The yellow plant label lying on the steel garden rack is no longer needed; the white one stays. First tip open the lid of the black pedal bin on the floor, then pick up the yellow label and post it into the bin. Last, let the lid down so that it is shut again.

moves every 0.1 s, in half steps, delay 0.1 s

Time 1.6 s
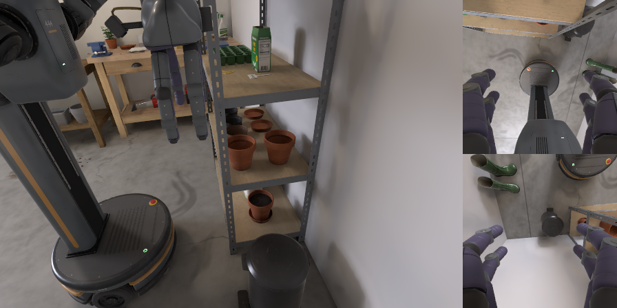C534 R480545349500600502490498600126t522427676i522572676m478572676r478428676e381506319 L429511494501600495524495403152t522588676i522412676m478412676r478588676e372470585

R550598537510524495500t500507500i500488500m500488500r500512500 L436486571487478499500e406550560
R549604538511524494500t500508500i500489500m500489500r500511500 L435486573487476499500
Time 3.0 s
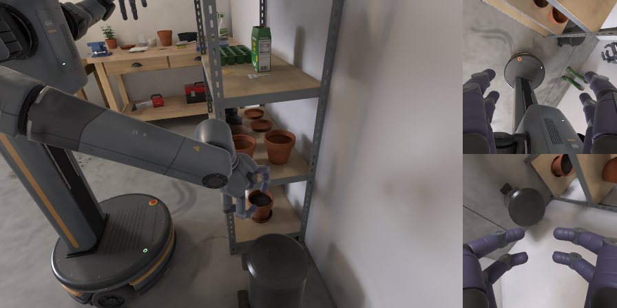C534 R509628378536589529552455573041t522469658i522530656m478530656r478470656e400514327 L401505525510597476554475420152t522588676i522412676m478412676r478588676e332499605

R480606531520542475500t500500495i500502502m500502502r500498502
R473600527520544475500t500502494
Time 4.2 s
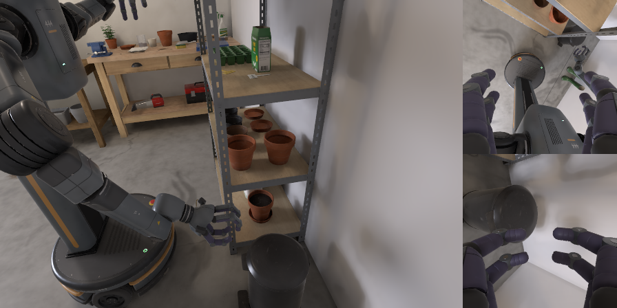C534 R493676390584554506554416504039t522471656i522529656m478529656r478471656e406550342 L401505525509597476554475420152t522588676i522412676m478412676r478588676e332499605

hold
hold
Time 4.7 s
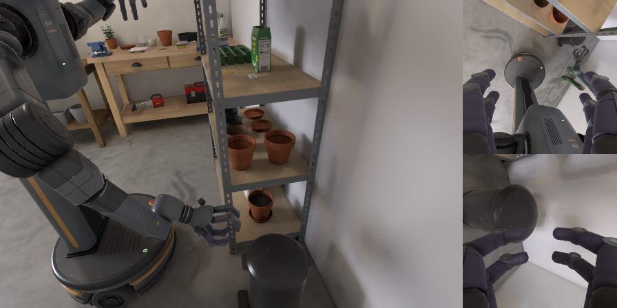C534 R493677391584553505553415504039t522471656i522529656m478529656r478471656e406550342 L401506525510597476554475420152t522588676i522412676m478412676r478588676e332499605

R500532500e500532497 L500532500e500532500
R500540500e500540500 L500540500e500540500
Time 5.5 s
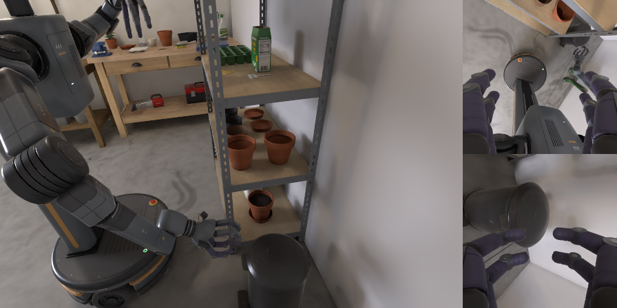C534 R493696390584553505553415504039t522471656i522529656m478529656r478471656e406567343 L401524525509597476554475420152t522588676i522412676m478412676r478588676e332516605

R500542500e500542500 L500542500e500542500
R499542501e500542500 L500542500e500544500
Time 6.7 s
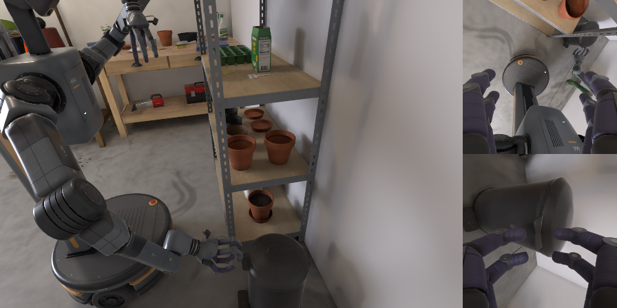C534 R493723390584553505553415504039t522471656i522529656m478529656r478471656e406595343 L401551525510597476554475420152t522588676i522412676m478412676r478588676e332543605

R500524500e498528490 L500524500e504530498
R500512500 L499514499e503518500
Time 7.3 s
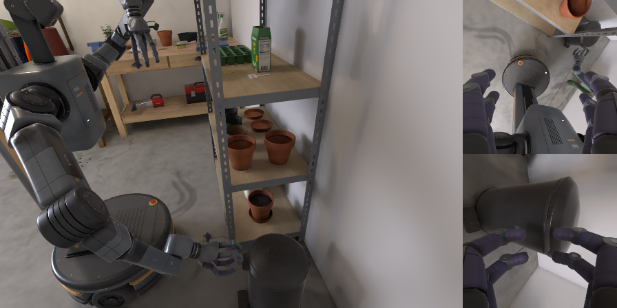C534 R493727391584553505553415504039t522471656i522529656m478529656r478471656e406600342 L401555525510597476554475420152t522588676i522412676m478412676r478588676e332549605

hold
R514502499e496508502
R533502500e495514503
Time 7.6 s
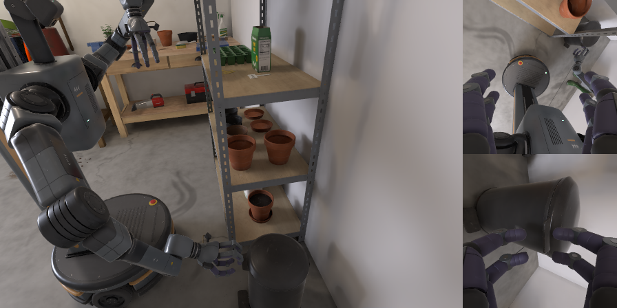C534 R493727391584553505553415504039t522471656i522529656m478529656r478471656e406600342 L401555525510597476554475420152t522588676i522412676m478412676r478588676e332549605

R547504502
R555500501503500500500
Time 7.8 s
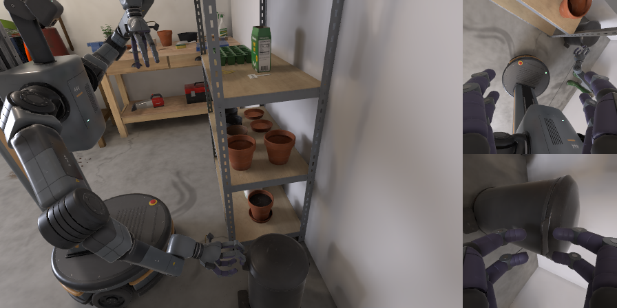C534 R496727391584553505553415504039t522471656i522529656m478529656r478471656e405602342 L401555525510597476554475420152t522588676i522412676m478412676r478588676e332549605

R545488500
R533472500500502500500
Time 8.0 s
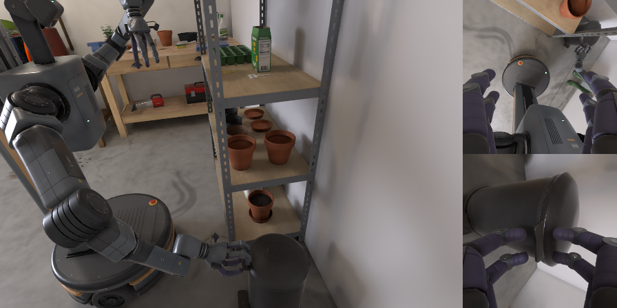C534 R502727391584553506553415503039t522471656i522529656m478529656r478471656e406603344 L401555525509597476554475420152t522588676i522412676m478412676r478588676e332549605

R520452499
R513432501e497456470
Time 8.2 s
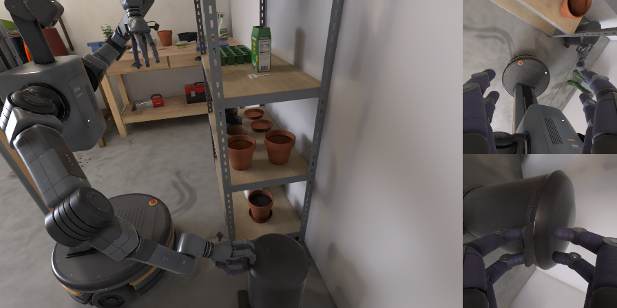C534 R506725391584553505553415503039t522471656i522529656m478529656r478471656e407602344 L401555525509597476554475420152t522588676i522412676m478412676r478588676e332549605

R518416500500502503500
R526406501
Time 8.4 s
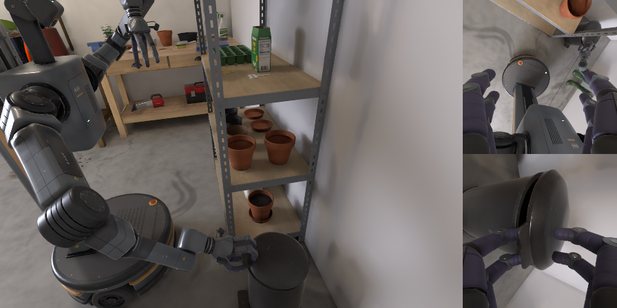C534 R507718391584553505553415503040t522470656i522529656m478529656r478470656e406598341 L401555525509597476554475420152t522588676i522412676m478412676r478588676e332549605

R533404502500502503500
R541406502e493458478
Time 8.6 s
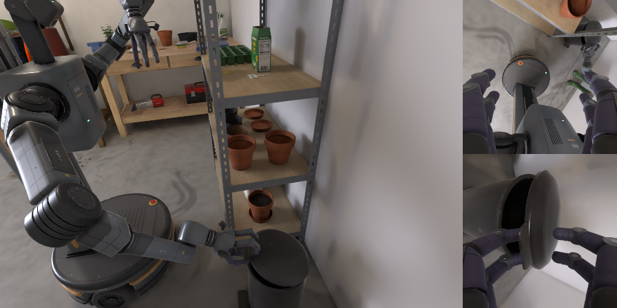C534 R509708391584555504555416502040t522470656i522529656m478529656r478470656e405592337 L401555525509597476554475420152t522588676i522412676m478412676r478588676e332549605

R550410502500504500500e504458487
R555414501500504500500t500501500
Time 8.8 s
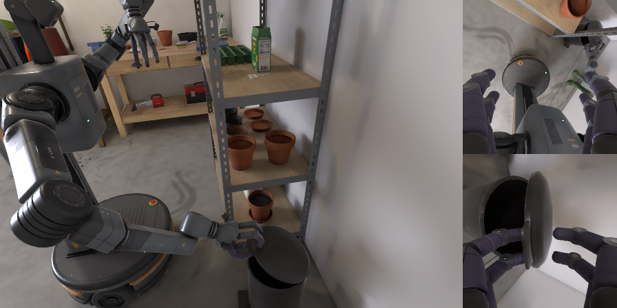C534 R513697391583556504555417502040t522470656i522529656m478529656r478470656e404587334 L401555525509597476554475420152t522588676i522412676m478412676r478588676e332549605

R562418502499504501500
R567424503t500501500
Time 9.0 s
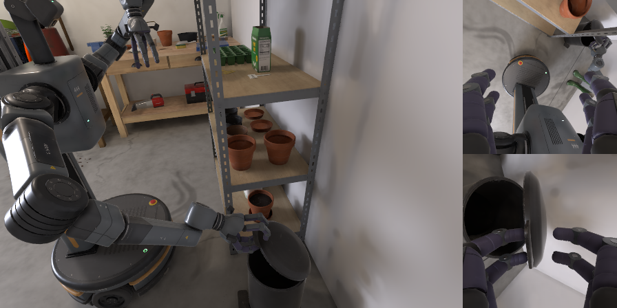C534 R519688391583556503556417501040t522470656i522529656m478529656r478470656e404583333 L401555525509597476554475420152t522588676i522412676m478412676r478588676e332549605

R574430504500502500500
R580436504501504501500e531480520
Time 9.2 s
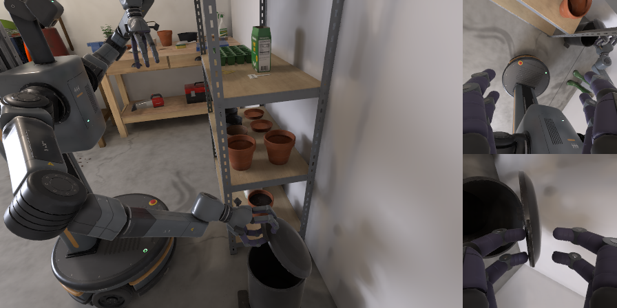C534 R524682391583556502556417501040t522470656i522529656m478529656r478470656e406580333 L401555525509597476554475420152t522588676i522412676m478412676r478588676e332549605

R584442505500504503500t500502500e541478529
R585448507e544482534
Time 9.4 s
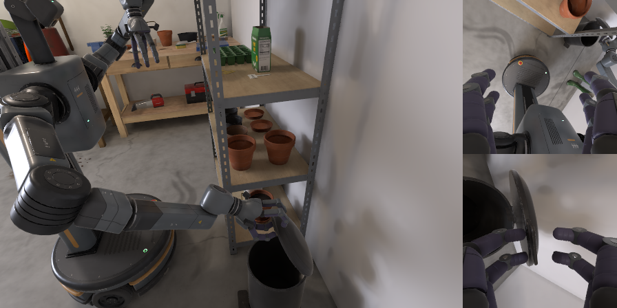C534 R535673392582557501557418500040t522470656i522529656m478529656r478470656e409578335 L401555525510597476554475420152t522588676i522412676m478412676r478588676e332549605

R591458506499502501500e549488544
R592466505500504503500e551490551
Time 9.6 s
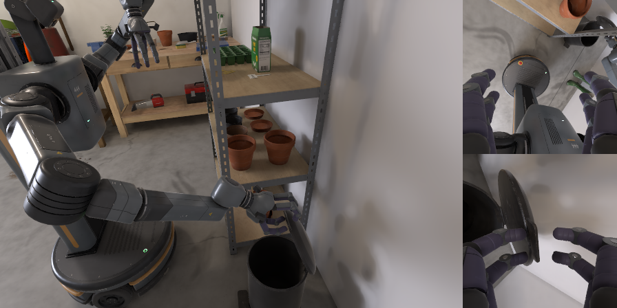C534 R545667392582557501557418500039t522471656i522529656m478529656r478470656e414576339 L401555525510597476554475420152t522588676i522412676m478412676r478588676e332549605

R591474506e553494558
R585482507
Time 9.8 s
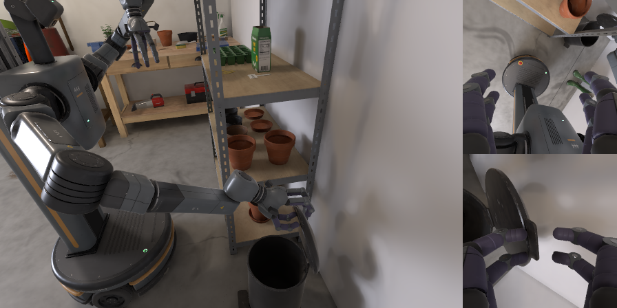C534 R555663393581558500558419499038t522472656i522529656m478529656r478470656e419575344 L401555525510597476554475420152t522588676i522412676m478412676r478588676e332549605

R571488505500502500500t500499500
R551490503
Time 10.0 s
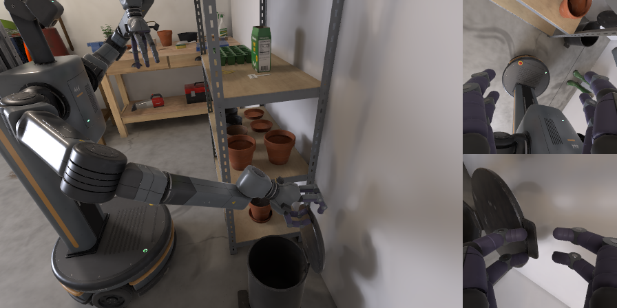C534 R565661393581558499558419499038t522472656i522529656m478529656r478470656e424575351 L401555525510597476554475420152t522588676i522412676m478412676r478588676e332549605

R526472501499502501500
R503452500
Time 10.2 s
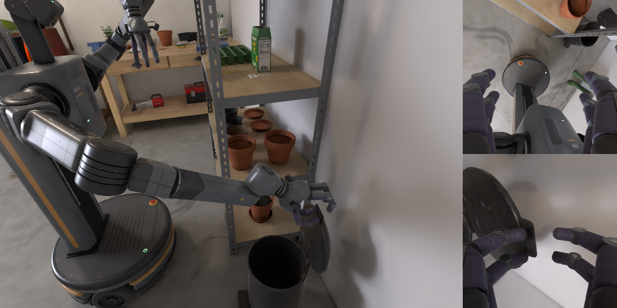C534 R571660394581559499559419498039t522471656i522529656m478529656r478470656e428575356 L401555525510597476554475420152t522588676i522412676m478412676r478588676e332549605

R494450497e493468483
R493464499e495474488
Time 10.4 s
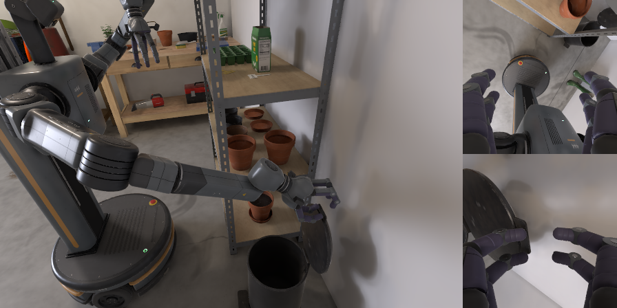C534 R572655394581559498559419498039t522471656i522529656m478529656r478470656e428572355 L401555525509597476554475420152t522588676i522412676m478412676r478588676e332549605

R497482500e495484493
R500496500
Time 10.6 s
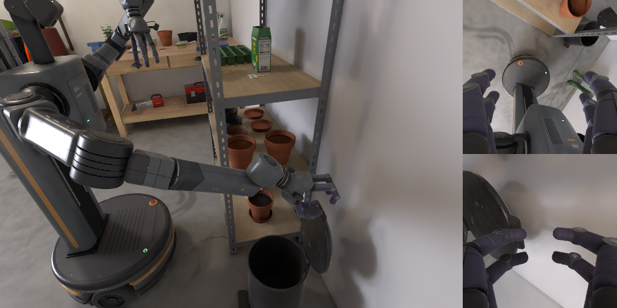C534 R571650394581559498559419498039t522471656i522529656m478529656r478470656e427569354 L401555525510597476554475420152t522588676i522412676m478412676r478588676e332549605

hold
hold
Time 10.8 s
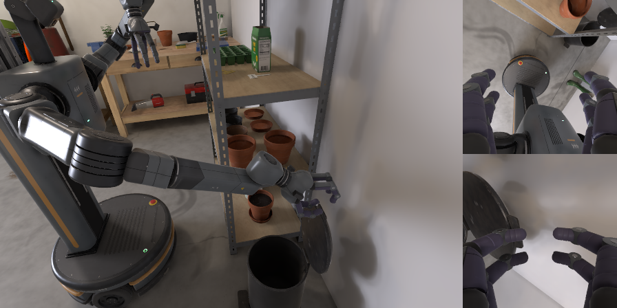C534 R571650394581559498559419498039t522471656i522529656m478529656r478470656e427569353 L401555525509597476554475420152t522588676i522412676m478412676r478588676e332549605

R489488503501502501500t500497500i500503500m500503500r500498500
R477476511504504504500
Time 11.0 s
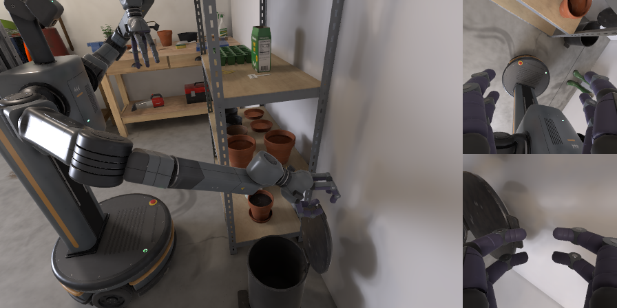C534 R570650394580559498559420498039t522471656i522530656m478530656r478470656e427569353 L401555525509597476554475420152t522588676i522412676m478412676r478588676e332549605

R463460518507508507500
R449448524509510508500
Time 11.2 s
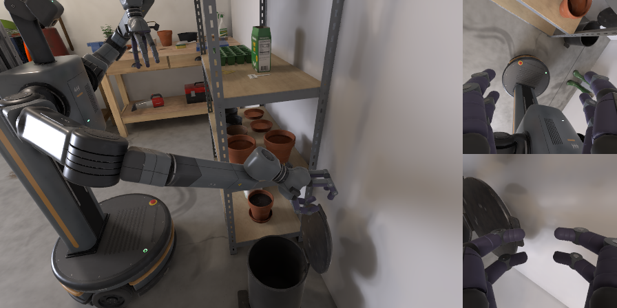C534 R567647395579561498561421495044t522468656i522532656m478532656r478469656e426567352 L401555525509597476554475420152t522588676i522412676m478412676r478588676e332549605

R436430529512512511500e473452465
R422418533514514515500
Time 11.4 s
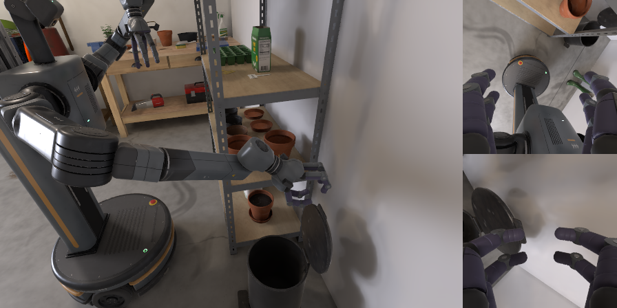C534 R561640398577563497563423490045t522468656i522532656m478532656r478468656e424564348 L401555525509597476554475420152t522588676i522412676m478412676r478588676e332549605

R415410534514514518500
R410410535514512520500
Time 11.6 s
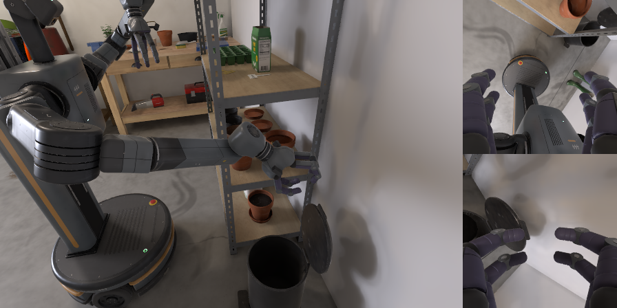C534 R552631402574567497566427482045t522468656i522532656m478532656r478468656e420558344 L401555525509597476554475420152t522588676i522412676m478412676r478588676e332548605

R410408535514512520500e467460473
R410410532513512522500e471460479
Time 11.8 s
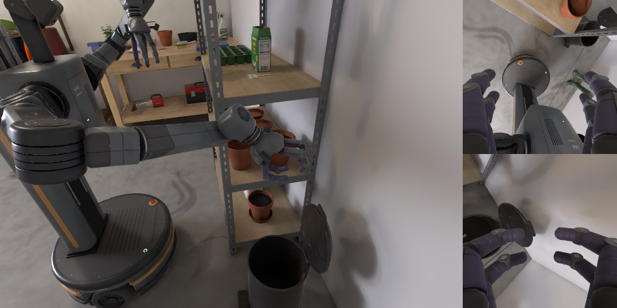C534 R542621406569572498570433476045t522468656i522532656m478532656r478468656e416554340 L401555525509597476554475420152t522588676i522412676m478412676r478588676e332549605

R408408531513510522500e471470479
R408408531513510522500e474468484
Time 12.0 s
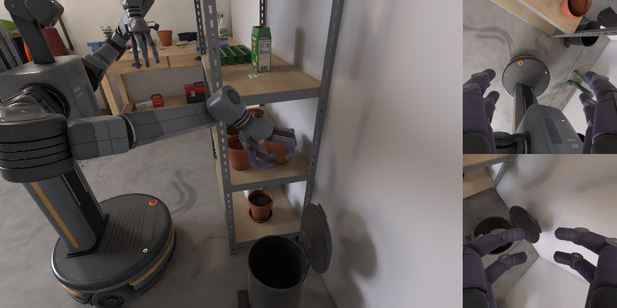C534 R532611409564577499573439470045t522468656i522532656m478532656r478468656e412550337 L401555525509597476554475420152t522588676i522412676m478412676r478588676e332549605

R407410529511510521500
R405410531511508521500
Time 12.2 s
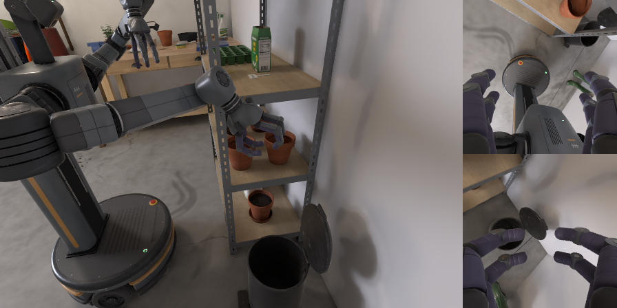C534 R522602412558581501576446464045t522468656i522532656m478532656r478468656e409547335 L401556525509597476554475420152t522588676i522412676m478412676r478588676e332549605

R407412532513508522500
R405412531513508522500
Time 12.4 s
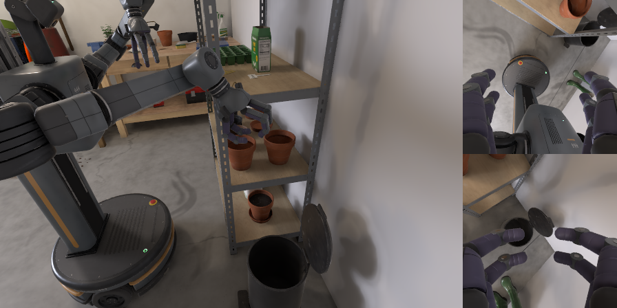C534 R511592416552585503579453460045t522468656i522532656m478532656r478468656e406545333 L401555525509597476554475420152t522588676i522412676m478412676r478588676e333549605

R404414535511506521500e486468498
R403416536511506518500e486464501
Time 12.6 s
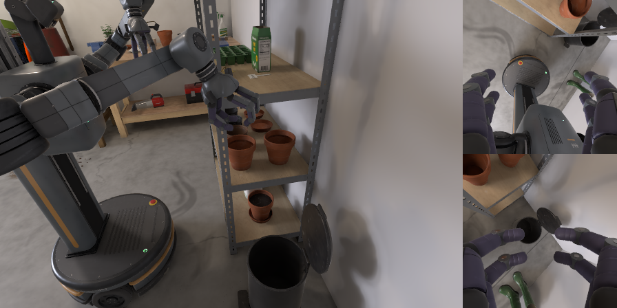C534 R501583419546588506581461456045t522468656i522532656m478532656r478468656e404543332 L401555525509597476554475420152t522588676i522412676m478412676r478588676e333549605

R403418542511506518500
R402424546511506518500
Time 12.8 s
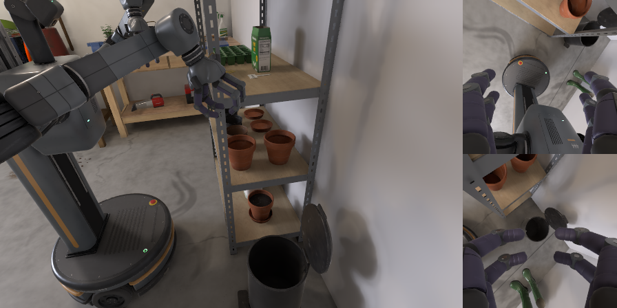C534 R490574424542591509581467452045t522468656i522532656m478532656r478468656e402539332 L401555525509597476554475420152t522588676i522412676m478412676r478588676e332549605

R405430558509506516500
R409436569508506515500
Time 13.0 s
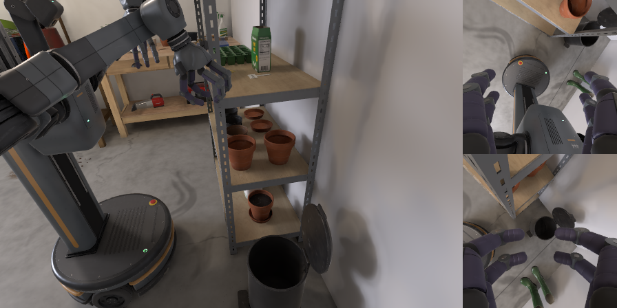C534 R479566429537592512582474449045t522468656i522532656m478532656r478468656e401537332 L401555525509597476554475420152t522588676i522412676m478412676r478588676e332549605

R414446584506506511500e518448537
R422456599506508508500e523438550
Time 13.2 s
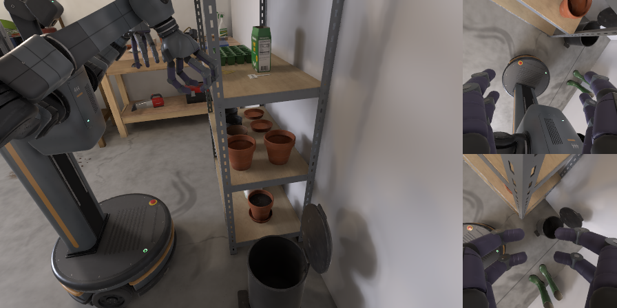C534 R469559437533594513582479447045t522468656i522532656m478532656r478468656e402532335 L401555525509597476554475420152t522588676i522412676m478412676r478588676e332549605

R435470611506508505500e532438563
R449480620504508504500e537440576
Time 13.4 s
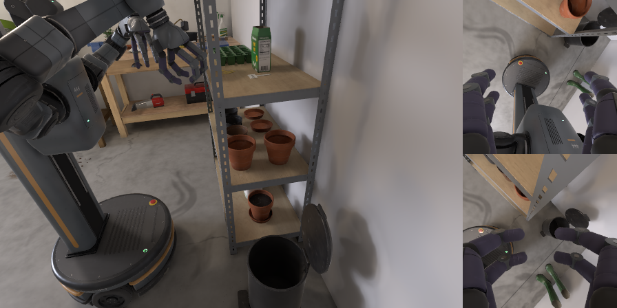C534 R461555448532594514581481444045t522468656i522532656m478532656r478468656e404526340 L401555525509597476554475420152t522588676i522412676m478412676r478588676e332549605

R466492628504508501500e542444588
R482500631506508500500e541450596
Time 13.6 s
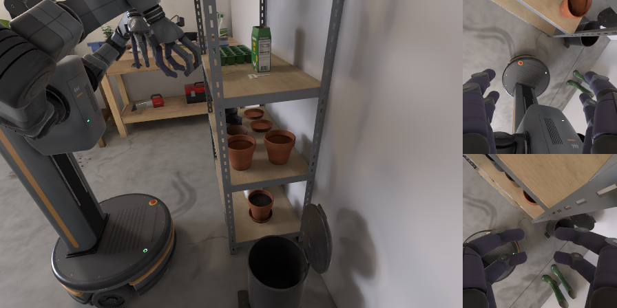C534 R456554461531594514579483441045t522468656i522532656m478532656r478468656e409519348 L401555525509597476554475420152t522588676i522412676m478412676r478588676e332549605

R500508632508508500500e541460601
R517514631510508498500e538472604
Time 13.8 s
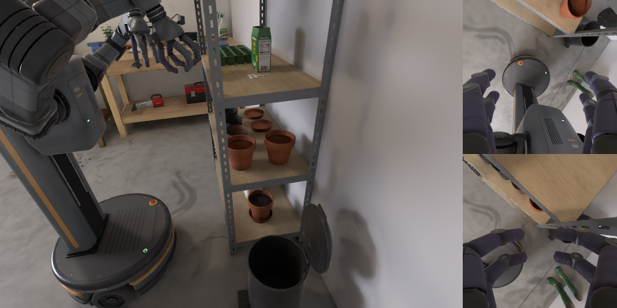C534 R455554476532594514577483438045t522468656i522532656m478532656r478468656e413513359 L401555525509597476554475420152t522588676i522412676m478412676r478588676e333549605

R534518627511508499500e537484606
R545520624511506499500e535494604
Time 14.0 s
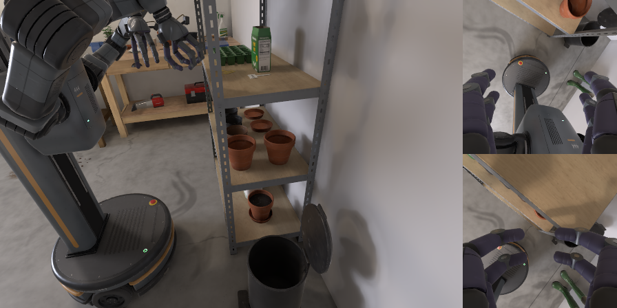C534 R457556490533593516575485435045t522468656i522532656m478532656r478468656e417509370 L401555525509597476554475420152t522588676i522412676m478412676r478588676e332549605

R555522622511506499500e531502603
R557524619511508499500e527510605
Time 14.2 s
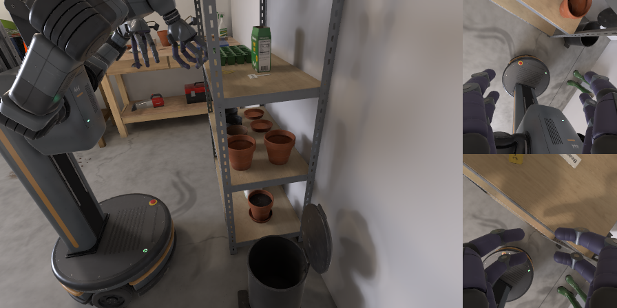C534 R463558503532593518573487433045t522468656i522532656m478532656r478468656e421508382 L401555525509597476554475420152t522588676i522412676m478412676r478588676e332549605

R563524616513508498500e524518602
R567524614513508498500e518524600
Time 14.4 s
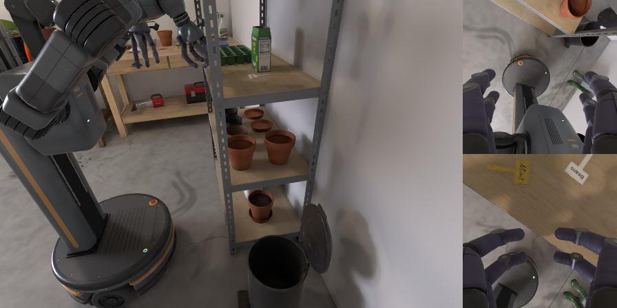C534 R469560516532592520571490430045t522468656i522532656m478532656r478468656e424509394 L401555525509597476554475420152t522588676i522412676m478412676r478588676e332549605

R570524608514508499500e514528598
R568522598514508499500
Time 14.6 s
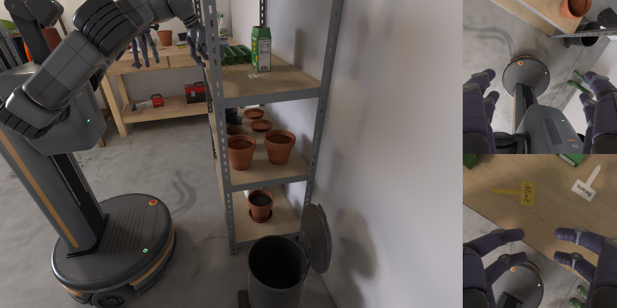C534 R476563528533592522569493428045t522468656i522532656m478532656r478468656e426512406 L401555525510597476554475420152t522588676i522412676m478412676r478588676e332549605

R561518582513508498500
R552514565510506498500
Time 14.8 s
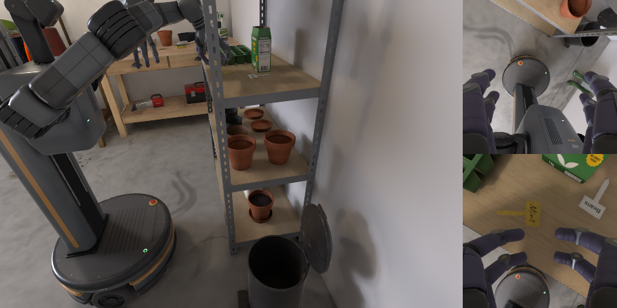C534 R483565539533591525567496425045t522468656i522532656m478532656r478468656e427515417 L401555525509597476554475420152t522588676i522412676m478412676r478588676e332549605

R539508546508504500500
R527506530507504498500
